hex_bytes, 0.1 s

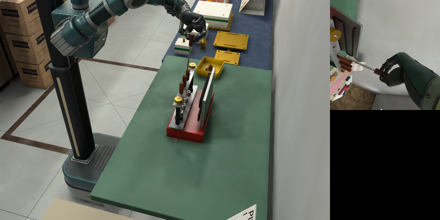R 112 573 1122, -28 13 -95, 96 -1 -28, 10, tips 15 33 125, 24 58 126, 6 59 125, -10 43 56, -22 42 51. Base. Camera 918, 0 65 76, 100 -1 0

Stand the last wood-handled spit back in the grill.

8158087FF7EB821837FFF800800800800800800800800800800800800800800800800800800
